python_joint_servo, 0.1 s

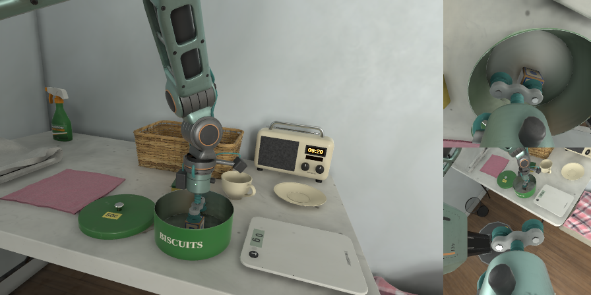R joints 144 41 68 104 34 -54 102, 461 -86 450, -2 69 -72, 100 2 -1, 40. L joints 121 -8 -29 102 -32 -20 142, 523 330 37, -1 -2 -100, -65 -76 2, 0. Torso joints 579. Camera 292 -125 349, 51 81 -29, 86 -51 8
right.servo_j([2.514, 0.712, 1.179, 1.816, 0.591, -0.942, 1.772])
right.gripper.move(0.040)
left.servo_j([2.107, -0.146, -0.503, 1.788, -0.553, -0.356, 2.481])
left.gripper.move(0.000)
torso.move(0.579)

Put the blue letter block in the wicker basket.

right.servo_j([2.515, 0.713, 1.180, 1.817, 0.591, -0.943, 1.772])
left.servo_j([2.136, -0.166, -0.506, 1.815, -0.543, -0.347, 2.480])
